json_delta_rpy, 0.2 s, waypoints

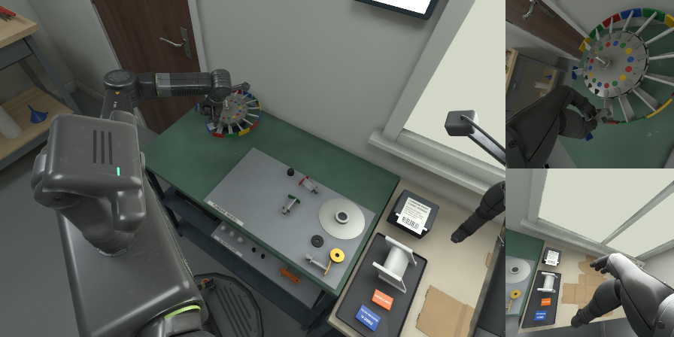R 502 -286 541, 0 0 -100, 100 0 0, 96, tips 15 -12 123, 21 106 124, 4 106 125, -13 107 122, -28 104 102. L 374 512 125, -23 -23 -95, -5 -97 24, 1, tips 15 -38 124, 24 -53 126, 7 -55 125, -10 -43 56, -22 -42 51. Base. Camera 101 -289 943, 29 52 -80, 87 -50 -1

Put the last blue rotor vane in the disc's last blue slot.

{"right": {"position": {"x": -0.1, "y": 0.3, "z": 0.3}}, "left": {"position": {"x": -1.7, "y": 32.2, "z": 0.2}, "rotation": {"roll": 0.3, "pitch": -0.3, "yaw": 19.0}, "grip": 0.00, "thumb": {"thumb_x": 2.6, "thumb_y": -16.0, "thumb_z": -6.0}, "index": {"index_x": -2.3, "index_y": 8.2, "index_z": -3.1}, "middle": {"middle_x": -1.4, "middle_y": 6.3, "middle_z": -3.3}, "ring": {"ring_x": -0.2, "ring_y": -0.3, "ring_z": -0.2}, "little": {"little_x": 0.4, "little_y": 0.1, "little_z": 0.0}}}
